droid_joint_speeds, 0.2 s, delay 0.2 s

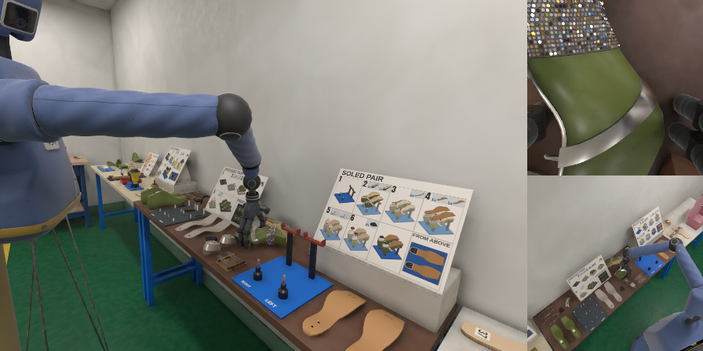R joints 93 13 -115 83 -63 2 -54, 841 39 33, 8 5 -100, -82 -57 -9, 112, tips 0 -68 177, 15 67 178, -15 67 178. Torso joints 743. Base. Camera 464 -1004 537, 36 91 -19, 93 -37 3

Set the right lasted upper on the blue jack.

[0.00, 0.00, 0.00, -0.01, 0.00, 0.00, 0.00, 0.26, 0.000, 0.000, 0.000, 0.000, 0.000, 0.000, 0.000, 0.000, 0.000, -0.001, 0.000, 0.000, 0.00]
